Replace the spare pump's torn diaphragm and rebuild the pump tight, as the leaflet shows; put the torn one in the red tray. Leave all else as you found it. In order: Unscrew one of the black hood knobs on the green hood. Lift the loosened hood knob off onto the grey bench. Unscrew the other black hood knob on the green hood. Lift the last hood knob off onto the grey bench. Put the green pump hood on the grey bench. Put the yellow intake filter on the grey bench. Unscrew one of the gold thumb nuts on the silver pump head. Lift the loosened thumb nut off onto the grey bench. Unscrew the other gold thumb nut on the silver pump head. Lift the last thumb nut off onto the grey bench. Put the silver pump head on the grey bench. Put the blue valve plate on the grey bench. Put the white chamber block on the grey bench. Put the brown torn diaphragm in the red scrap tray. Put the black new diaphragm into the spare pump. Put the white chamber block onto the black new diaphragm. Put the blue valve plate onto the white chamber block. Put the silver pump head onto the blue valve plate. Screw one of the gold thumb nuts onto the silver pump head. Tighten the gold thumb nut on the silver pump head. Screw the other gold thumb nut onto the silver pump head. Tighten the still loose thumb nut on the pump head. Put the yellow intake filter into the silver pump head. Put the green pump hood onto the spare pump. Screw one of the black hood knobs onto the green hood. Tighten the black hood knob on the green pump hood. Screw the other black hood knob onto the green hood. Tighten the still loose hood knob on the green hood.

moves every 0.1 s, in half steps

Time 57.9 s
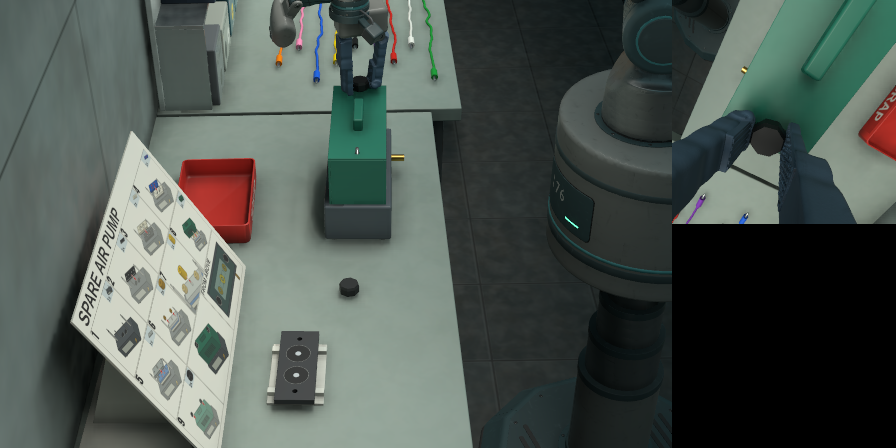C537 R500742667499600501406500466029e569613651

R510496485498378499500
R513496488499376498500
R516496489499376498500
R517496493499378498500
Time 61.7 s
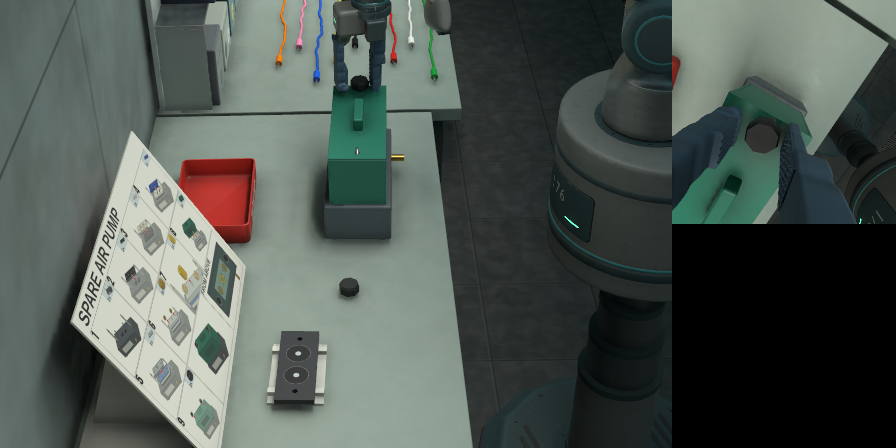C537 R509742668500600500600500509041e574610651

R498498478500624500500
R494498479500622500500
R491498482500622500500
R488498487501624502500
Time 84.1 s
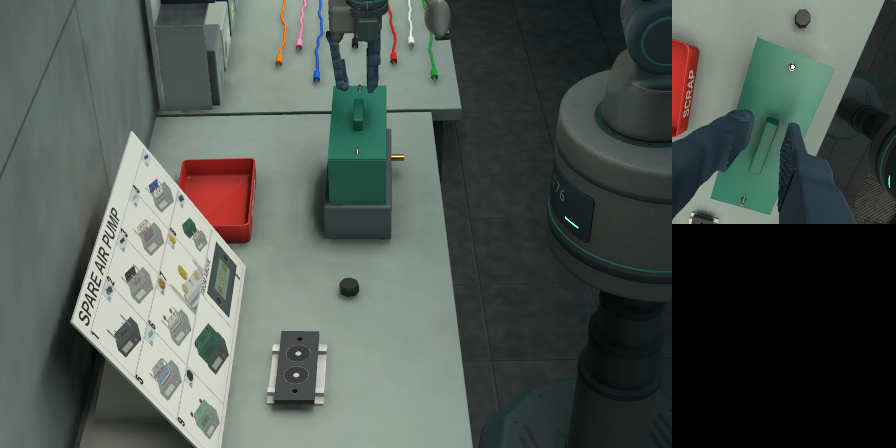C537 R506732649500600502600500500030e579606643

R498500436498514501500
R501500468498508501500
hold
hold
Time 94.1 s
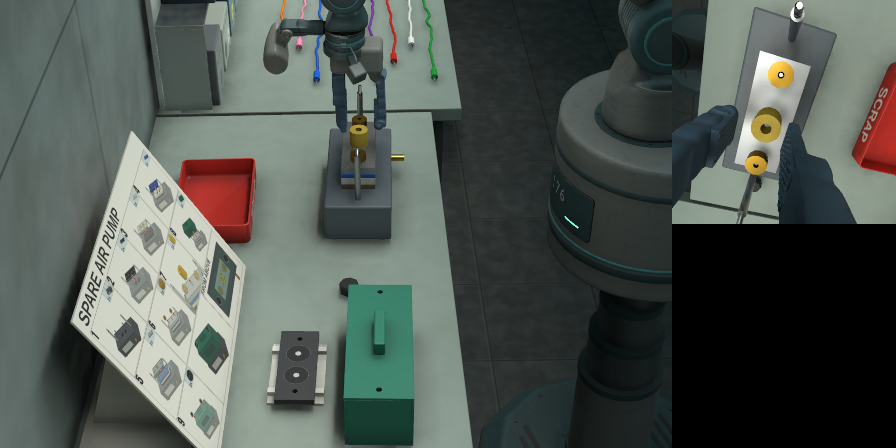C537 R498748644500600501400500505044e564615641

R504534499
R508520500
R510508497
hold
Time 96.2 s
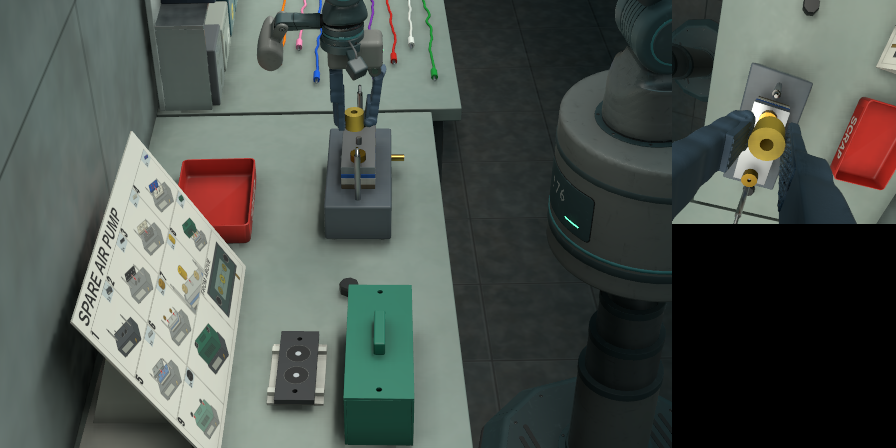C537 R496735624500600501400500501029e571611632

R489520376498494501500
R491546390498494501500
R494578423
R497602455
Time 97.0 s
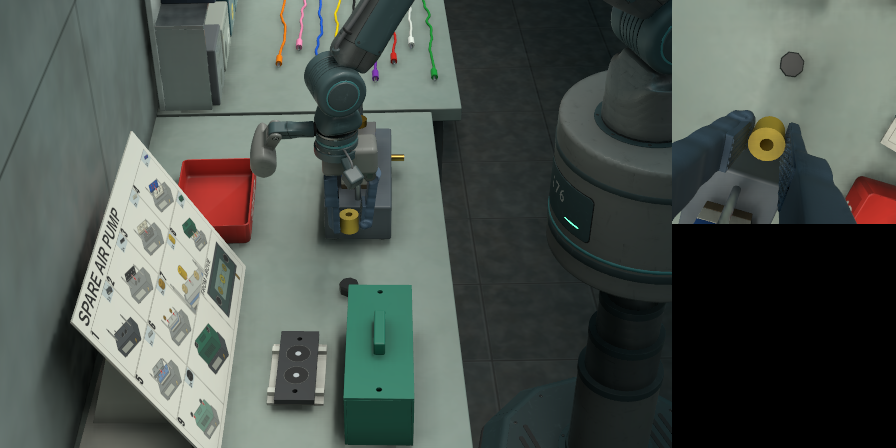C537 R494767599500600500400500497029e552628617

R502580501
R502562501
R502540501
R502524501
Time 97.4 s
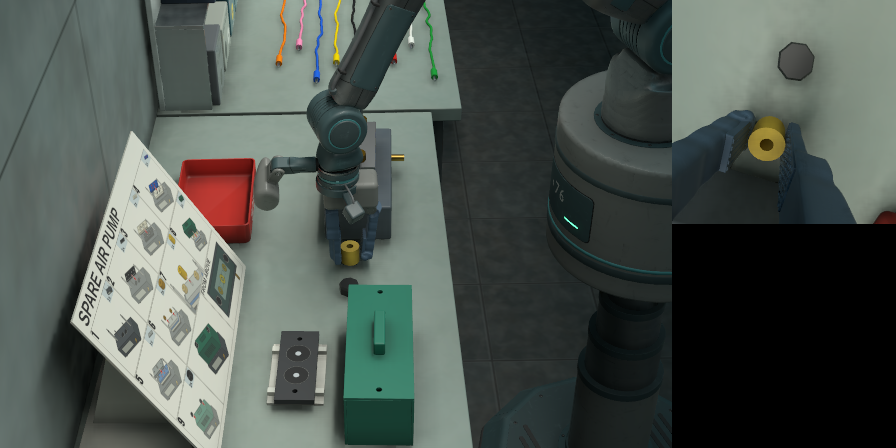C537 R494781599500600500400500497029e545637615

R500510500
R500504500500500500515
hold
R502500501
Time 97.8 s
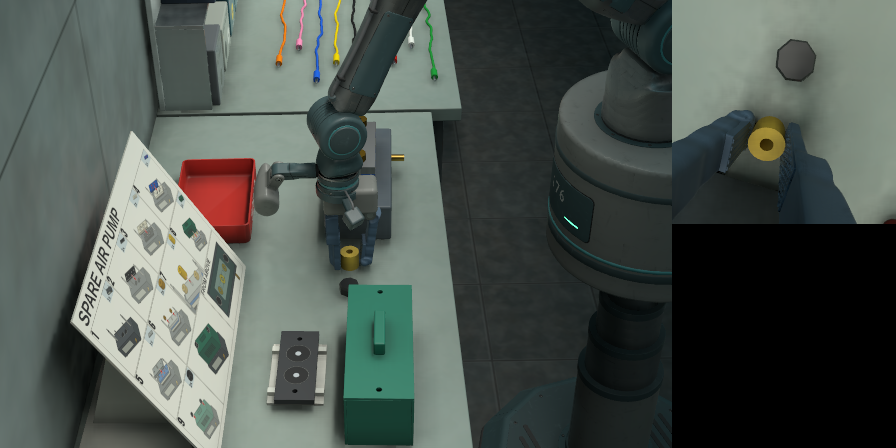C537 R494783599500600500400500497033e544638614

hold
hold
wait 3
R504498499
hold
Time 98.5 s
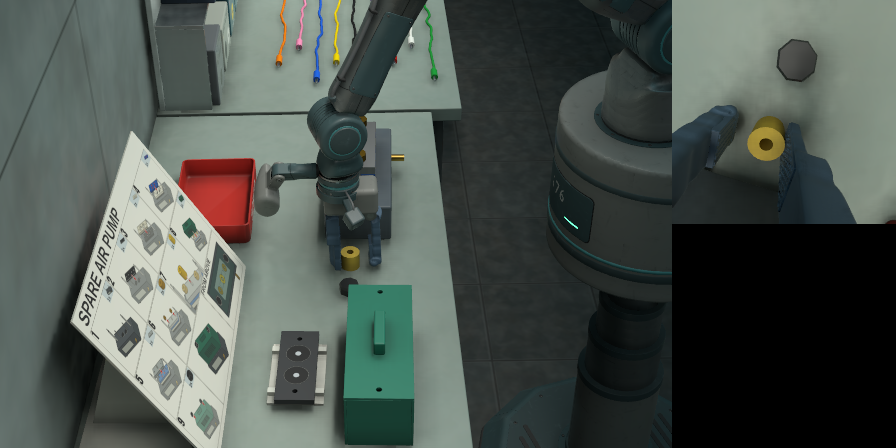C537 R494783599500600500400500497044e544638614

hold
hold
R498474501
R496448499
R496418501
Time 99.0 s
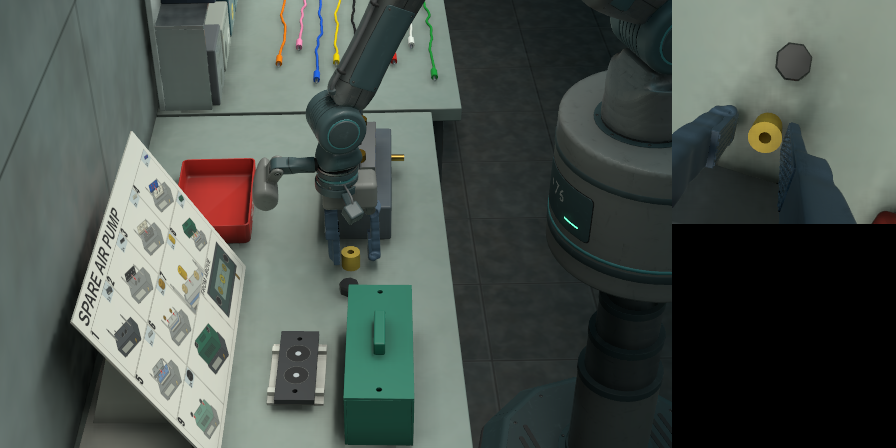C537 R493778599500600500400500497044e546635615

R501398502
R502386501
R503386503500504500485
R506386521500522500500
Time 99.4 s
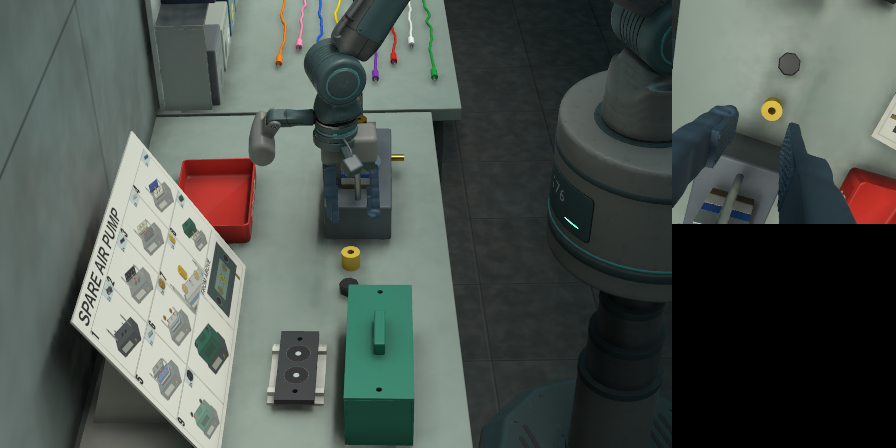C537 R494756599499600500400499498043e557623619

R511390545500544500500
R518404576499576498500
R523424600499602498500
R525456614501614498500
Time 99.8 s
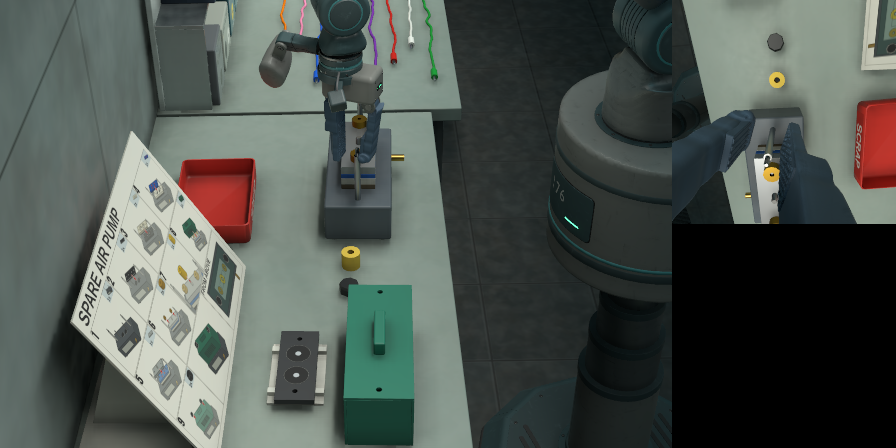C537 R496737613499600499411500546029e570612628

R526484611502612499500
R522500591502594499500
R518508568502570499500
R511528536502538499500
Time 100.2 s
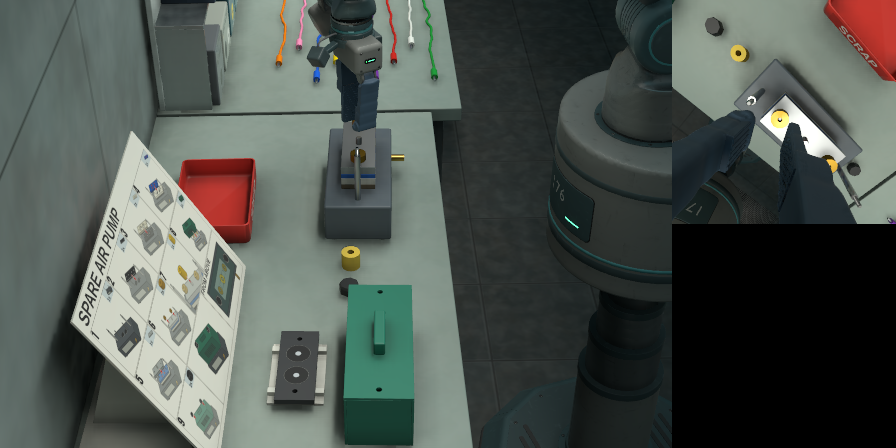C537 R500735632499600499460500592029e574609636

R504548513502514499500
R502546499
R502530499
R504512499
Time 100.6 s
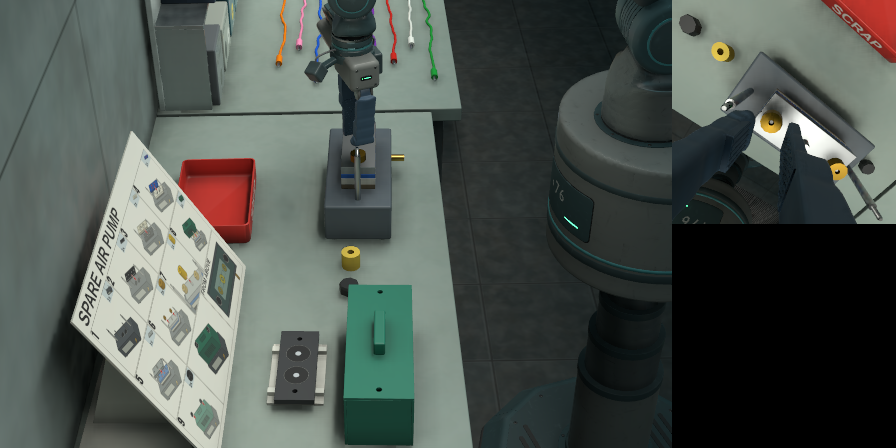C537 R500744634500600500466500594029e569612637

hold
hold
hold
hold
R502520499
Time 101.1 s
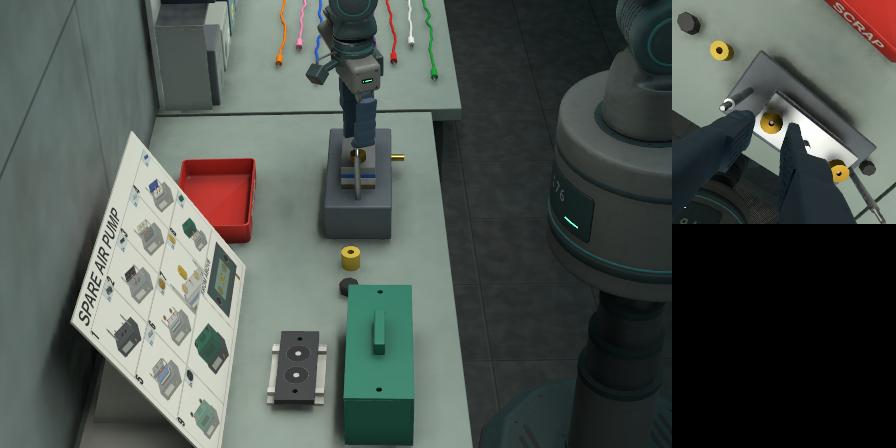C537 R501745634500600500466500594029e568612637

R501540498500498500500
R501546498
R501534498
R504520499
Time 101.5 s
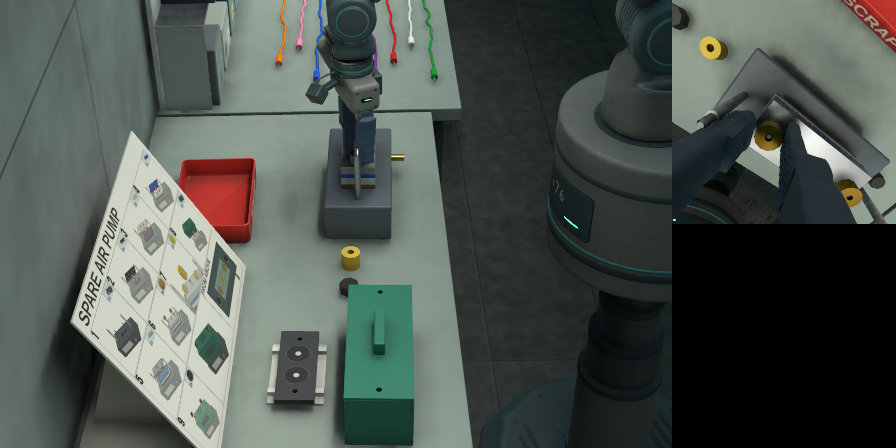C537 R500753634500600500465500594028e563616636

R505510496
R505504496
hold
R503502497502500499472
hold
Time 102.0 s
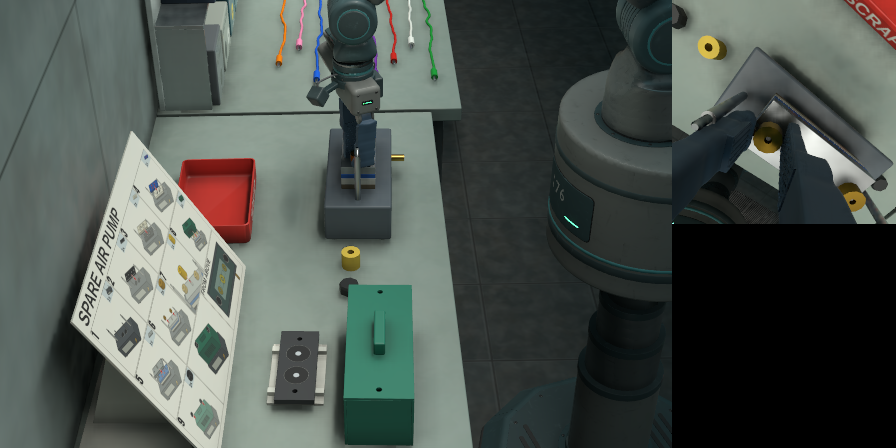C537 R501754634500600500465500594027e562616636

hold
hold
hold
hold
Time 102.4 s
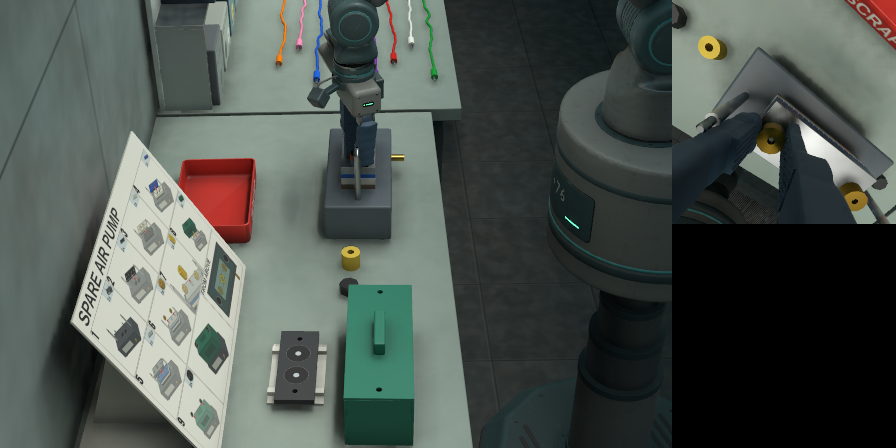C537 R501754633500600501465499594023e562616636

R502498499498490501500
R502496499498480501500
R499496498499464498500
R499496496499448498500
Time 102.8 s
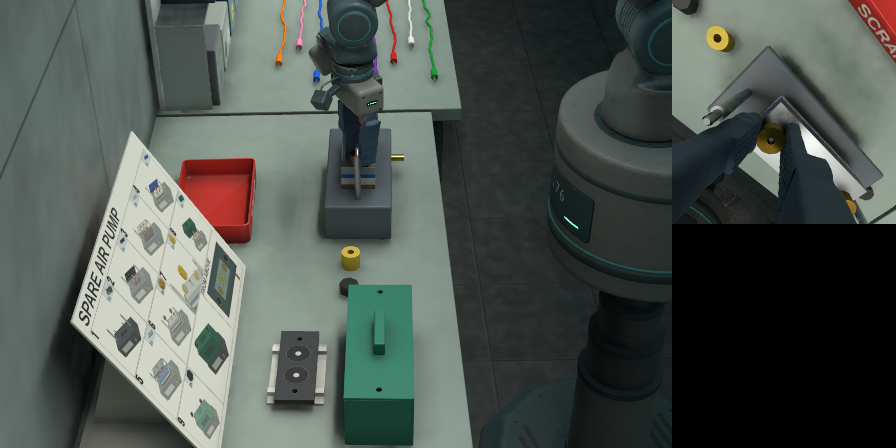C537 R500754633500600501449499586023e562616636

R496496495499418498500
R496496493498394499500
R495496491498382499500
R497496488499378498500
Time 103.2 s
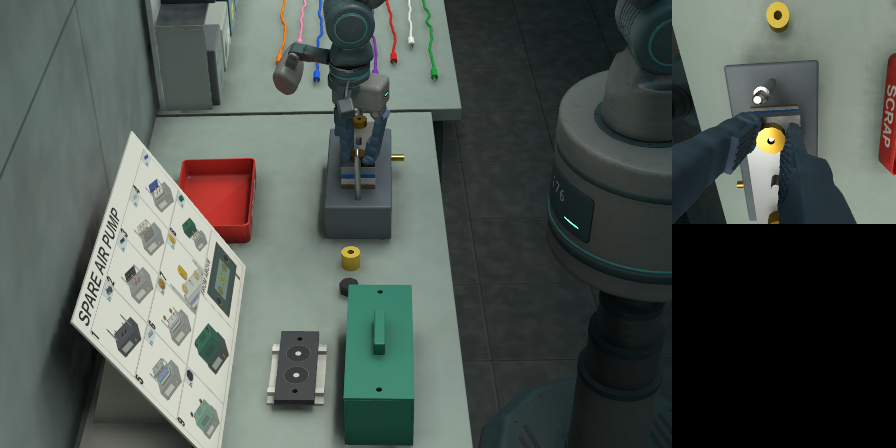C537 R499754631500600501404499528023e562617635

R500496487499378498500
R502496487499378498500
R505496488498380499500
R507496490499380498500
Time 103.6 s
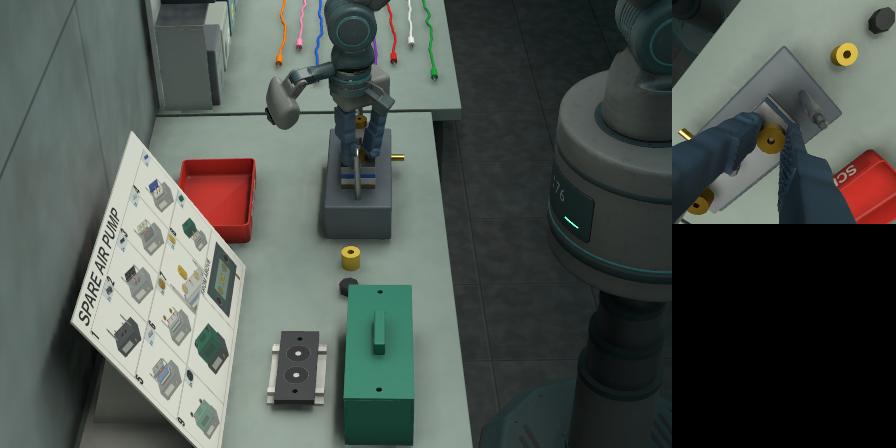C537 R500754629499600501417500444023e562617634

R510496491499378498500
R510496493499378498500
R511496495499378498500
R512496497501380498500
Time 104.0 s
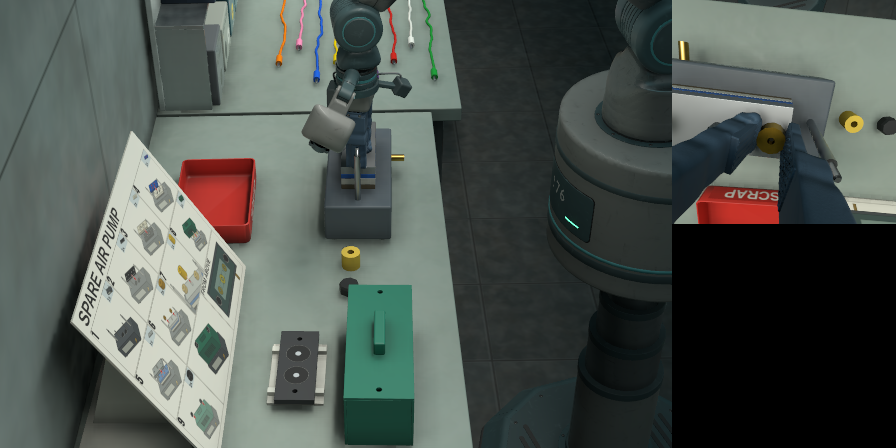C537 R502754627499600500490500400023e563616633

R512496499501380498500
R513496502501378498500
R511496503501378498500
R510496505502378499500
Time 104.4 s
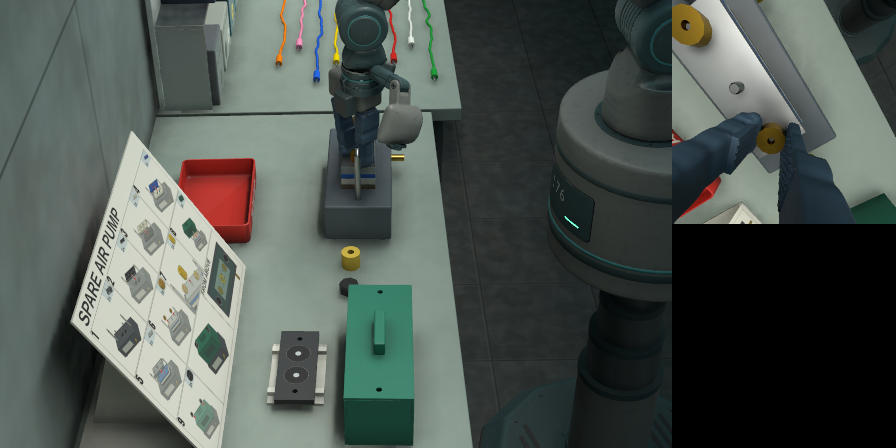C537 R504754628500600500570500429023e564615634

R509496508502380499500
R507496508502380499500
R505496509502378499500
R503496510502378499500
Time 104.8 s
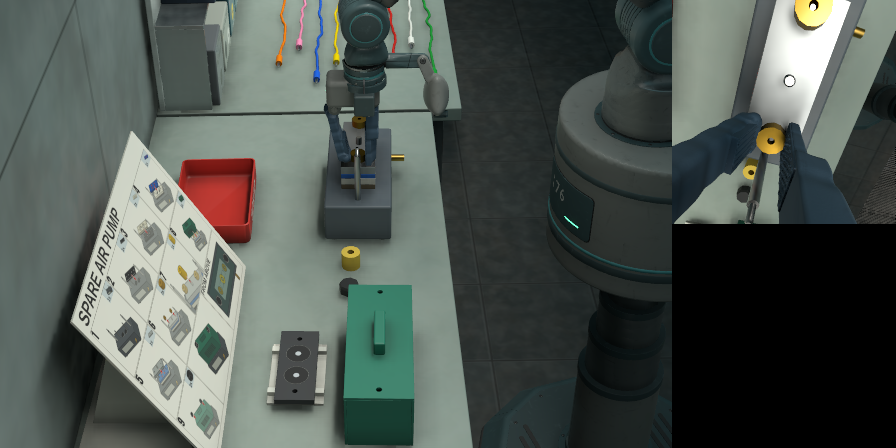C537 R505754631500600500600500508023e565615635

R501496510502378499500
R498496509500380500500
R496496507500380500500
R495496506500384500500
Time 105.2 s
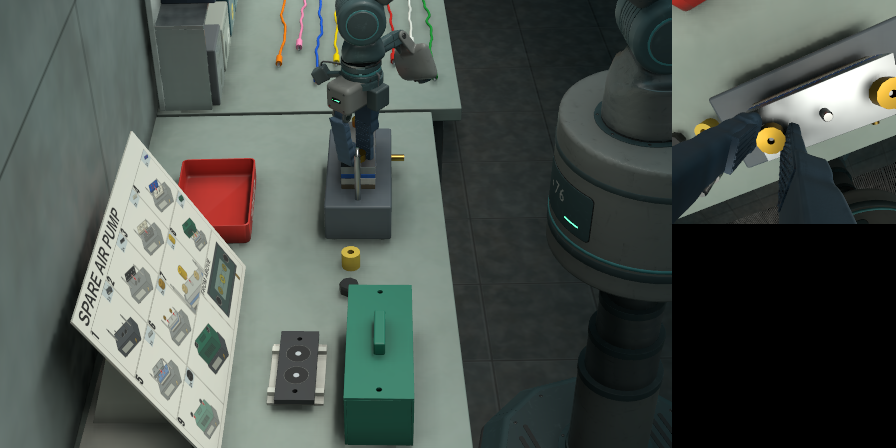C537 R504754633500600500558500581023e564615636

R495496504500404500500
R498496501500432500500
R500496500500464500500
hold
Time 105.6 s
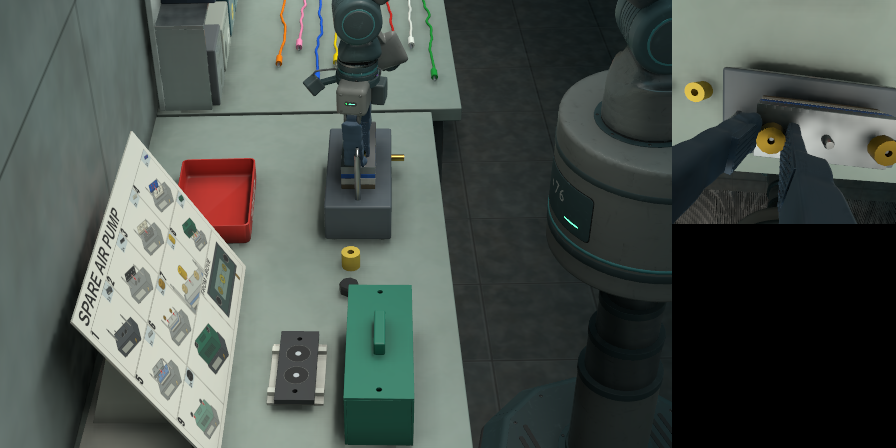C537 R502754633500600500520500598023e563615636

hold
hold
R504496499500500500510
R504496499500500500506
hold
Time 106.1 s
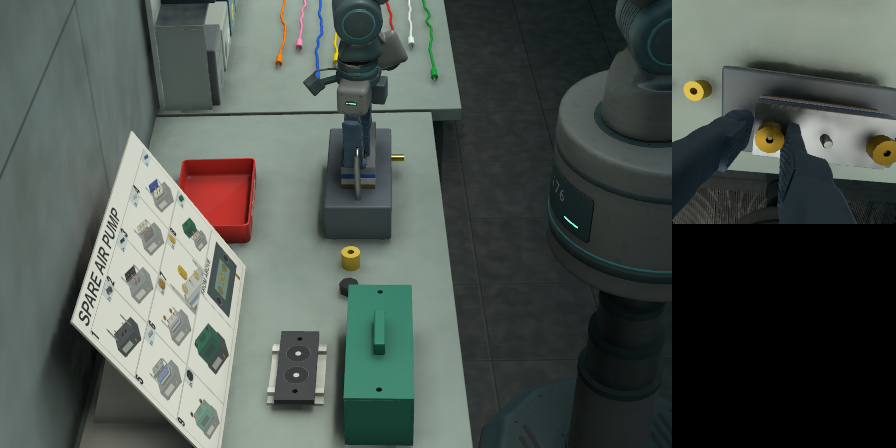C537 R503754634500600500520500598029e563615636

hold
R501498498500506500500
R505498503500516500500
R507498502500534500500
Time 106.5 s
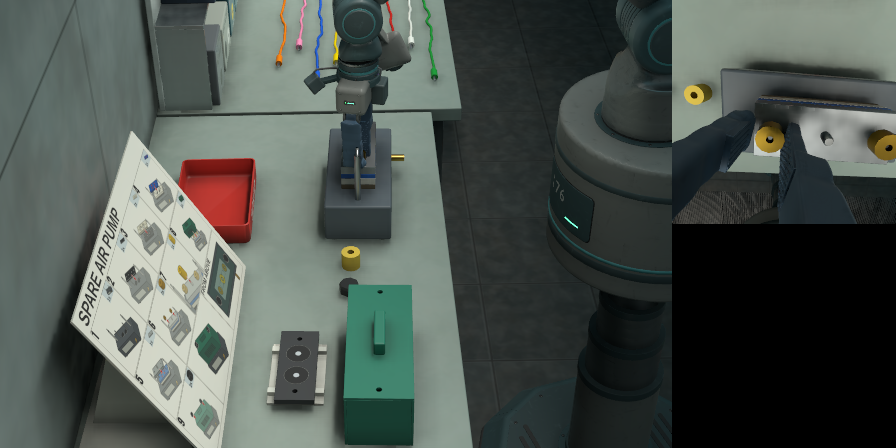C537 R503754634500600500528500596029e564615636

R508498500501552502500
R511498495502576501500
R512498490500602500500
R511498488500618500500
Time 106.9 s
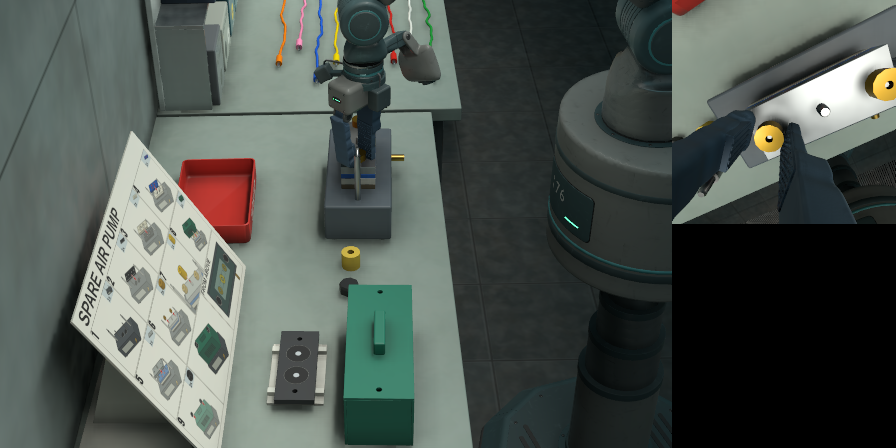C537 R505754632500600500578500563029e564615636

R509496489500622500500
R508496485500622500500
R504498484500624500500
R499498484500624500500
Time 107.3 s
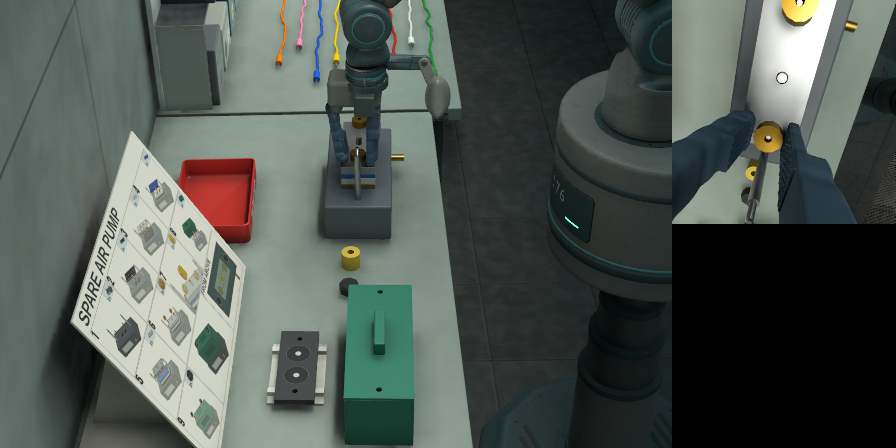C537 R505754630500600501598500479029e565614634

R496498485500624500500
R494498487499622502500
R491498490499622502500
R490498493500624500500
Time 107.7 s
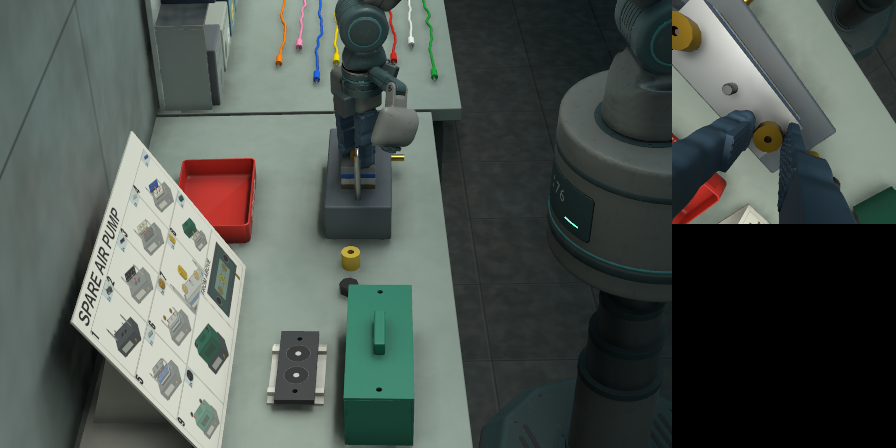C537 R504754627500600500546500411029e564615633

R488498495500624500500
R487498498501622502500
R488496501501622502500
R489496505501624502500
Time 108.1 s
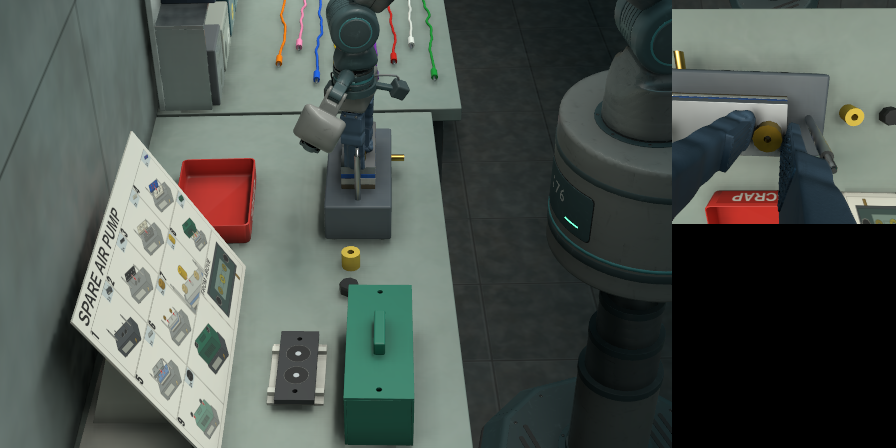C537 R501754627500600501460501408029e562616633

R490498509501624502500
R491498511501622502500
R493498512501622502500
R498498513501622502500
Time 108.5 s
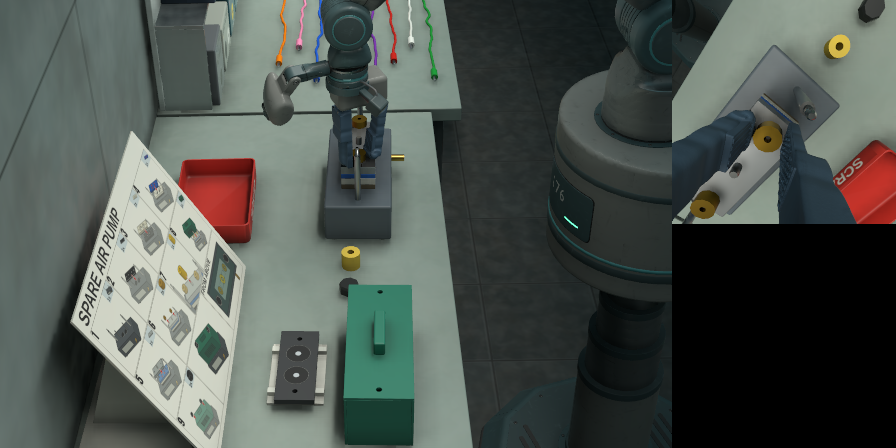C537 R498754629500600501404500473029e561617634

R500498515500624500500
R504498513500624500500
R508498514501622502500
R510498512502610501500
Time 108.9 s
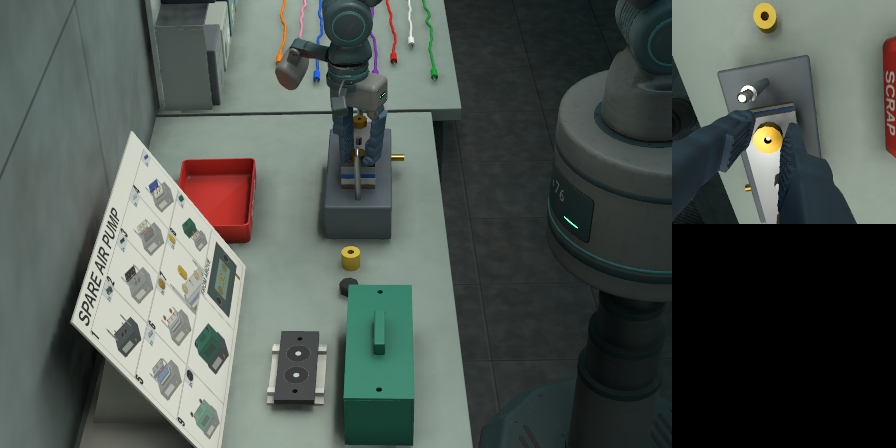C537 R499754632500600500418500557029e561617636

R510498507502590499500
R507498502500560500500
R506496500500528500500
R504496499500508500471
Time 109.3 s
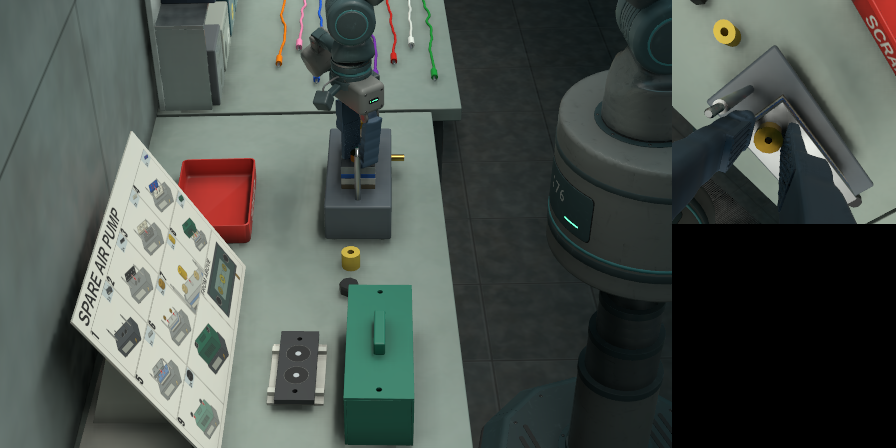C537 R500754633500600500444500583029e562616636

hold
hold
hold
hold
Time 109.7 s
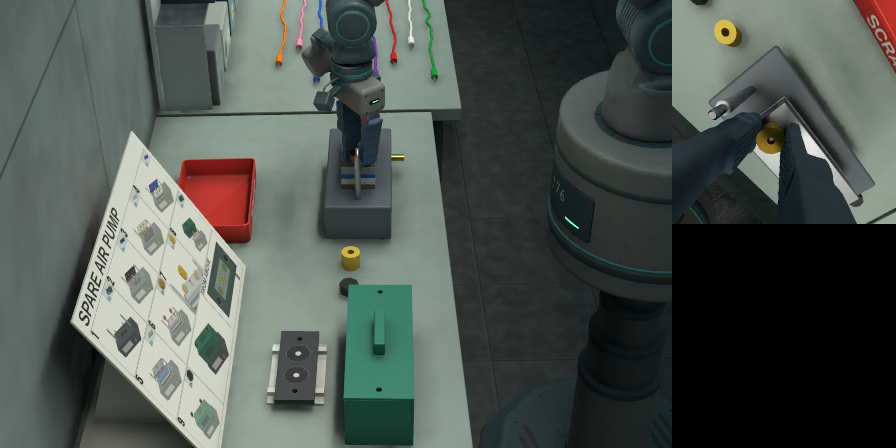C537 R500754633500600501444500583023e562616636

hold
R500496500500480500500
R499496496500448500500
R496496493500416500500
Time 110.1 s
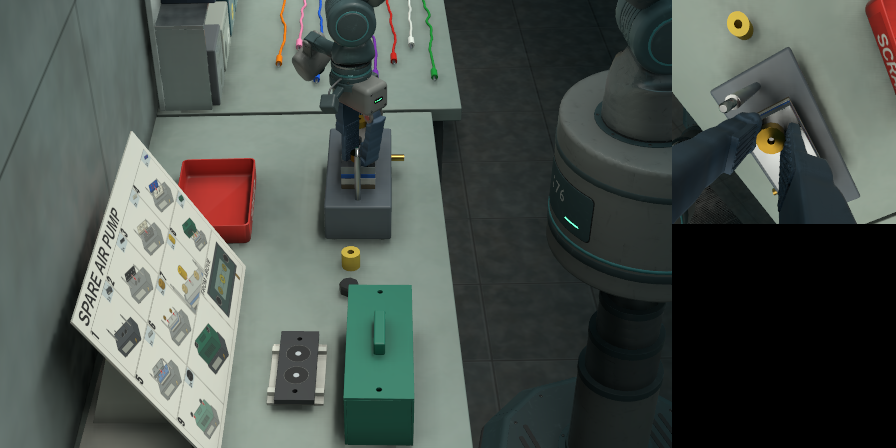C537 R500754632500600501426499567023e562617636

R497496490500394500500
R499496488500382500500
R500496487499378498500
R502496487499378498500
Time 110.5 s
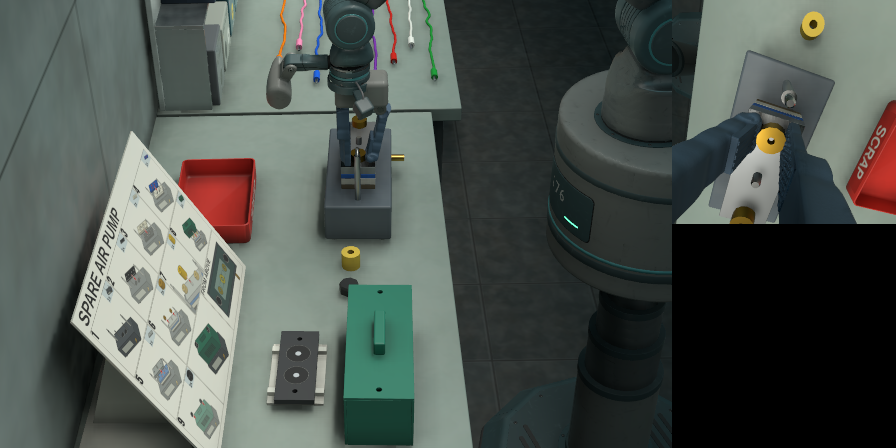C537 R499754630499600501401500489023e562617635

R505496488499378498500
R507496490499376498500
R510496491499376498500
R512496492499376498500
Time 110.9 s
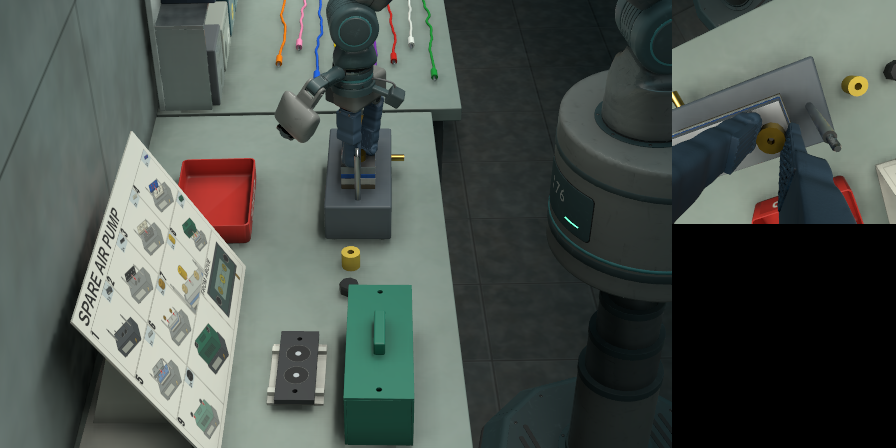C537 R500754628499600500446500416023e562616634

R513496494499378498500
R513496496501378498500
R515496500501378498500
R513496502501376498500
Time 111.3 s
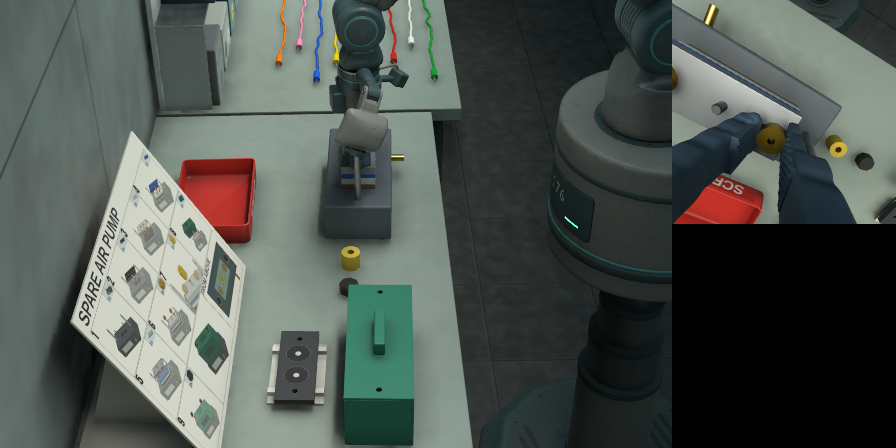C537 R503754628499600500530500405023e563615633

R514496504502376499500
R512496507502376499500
R509496508502378499500
R507496510502378499500
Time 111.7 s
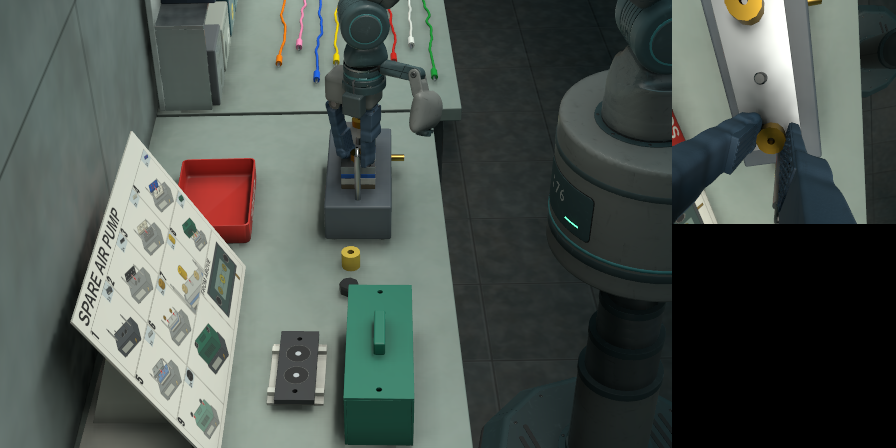C537 R505754629500600500593500463023e564615634

R505496511502376499500
R503496512502376499500
R499496511502376499500
R496496509502376499500
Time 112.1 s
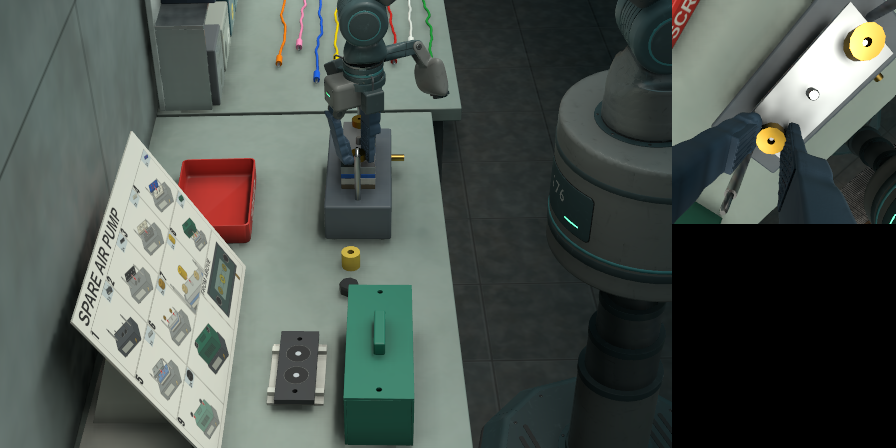C537 R504754632500600500587500550023e564615635

R494496508502378499500
R493496506500386500500
R493496504500400500500
R496496501501430502500
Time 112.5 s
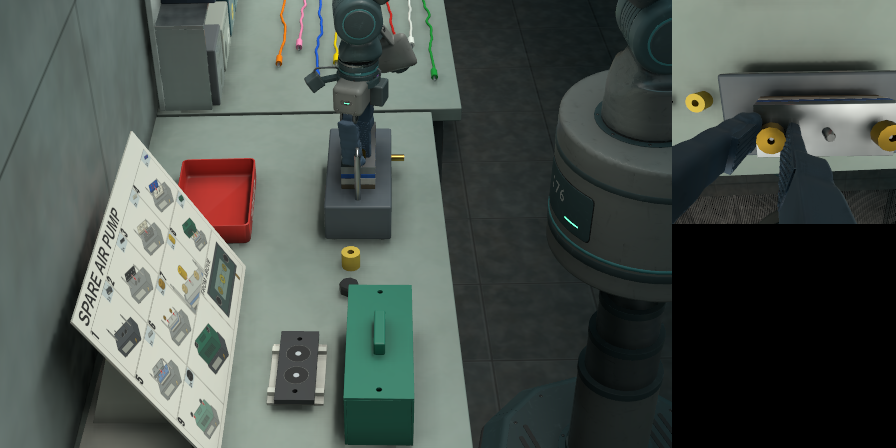C537 R503754633500600500528500596023e563615636

R500496500501466502500
hold
hold
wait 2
R502498499500500500510
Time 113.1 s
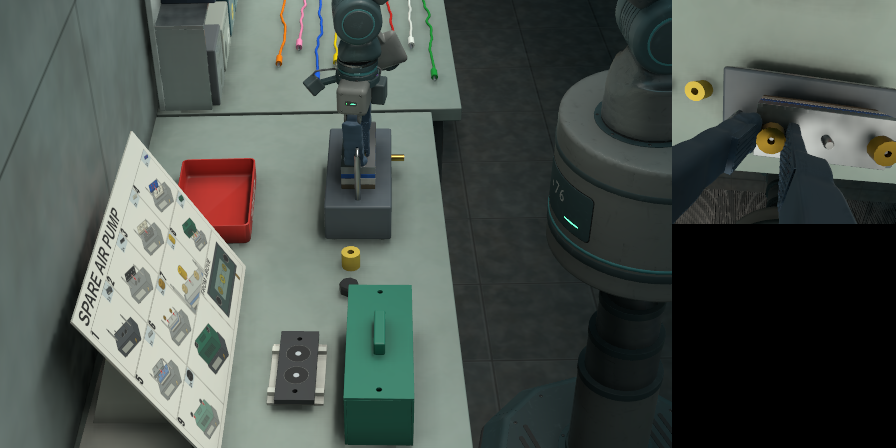C537 R502754633500600500520500598023e563615636

R502498499500500500506
hold
hold
R504498499501506502500
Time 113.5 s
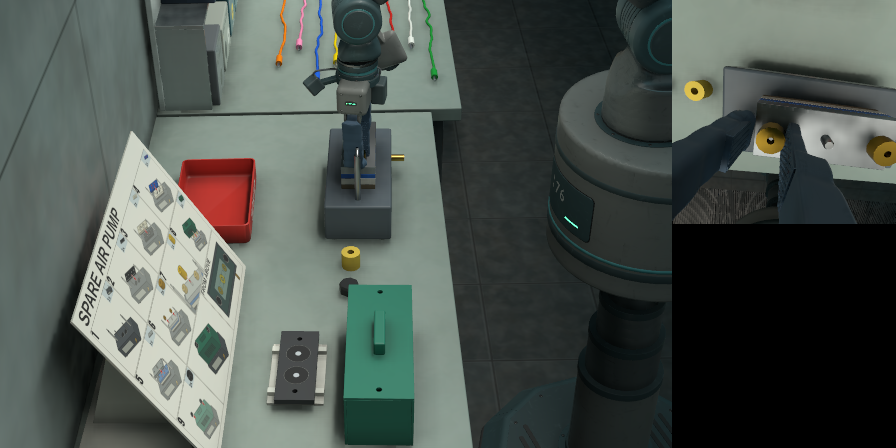C537 R502754633500600500520500598029e563616636

R505496503501518502500
R507496502500536500500
R510498499500554500500
R511498495500578500500
